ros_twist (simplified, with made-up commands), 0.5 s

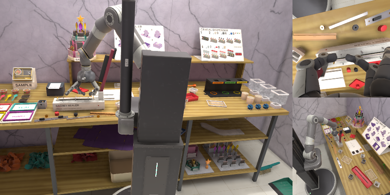R 414 415 121, 0 0 -100, 8 100 0, 22, tips 0 -24 158, 30 125 157, 0 22 160, -30 125 157. Base. Camera -1008 149 739, 91 -8 -40, -6 -100 7

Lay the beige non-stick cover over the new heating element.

twist: {linear: {x: -0.038, y: -0.135, z: 0.005}, angular: {x: 0.01, y: 0.00, z: 1.49}}
gripper: {position: 0.022}
thumb: {thumb_x: 0.000, thumb_y: 0.000, thumb_z: 0.000}
index: {index_x: 0.000, index_y: 0.000, index_z: 0.000}
middle: {middle_x: 0.000, middle_y: 0.000, middle_z: 0.000}
ring: {ring_x: 0.000, ring_y: 0.000, ring_z: 0.000}
cmd_vel: {linear: {x: 0.000, y: 0.000}, angular: {z: 0.000}}
